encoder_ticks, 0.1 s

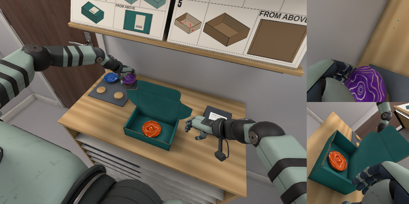R joints 145 81 26 113 38 -30 -118, 414 -292 129, 6 16 -99, 38 91 17, 31, tips 12 17 104, 17 61 105, 3 61 105, -10 62 102. L joints 90 21 66 57 32 3 -69, 688 140 43, 6 2 -100, -94 34 -5, 81, tips 13 13 102, 17 -91 103, 3 -84 105, -10 -83 102. Torso joints 784. Base. Camera 80 -249 645, 62 23 -75, 37 -93 2
3693,2973,2338,3331,2476,1709,711,31,12,17,104,17,61,105,3,61,105,-10,62,102,3071,2287,2793,2701,2411,2087,1266,81,13,13,102,17,-91,103,3,-84,105,-10,-83,102,784,0,0,2048

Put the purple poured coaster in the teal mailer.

3693,2973,2338,3331,2476,1709,710,32,12,17,104,17,61,105,3,61,105,-10,61,102,3102,2356,2788,2846,2345,2209,1266,72,12,7,104,17,-88,104,3,-82,105,-10,-82,102,784,0,0,2048
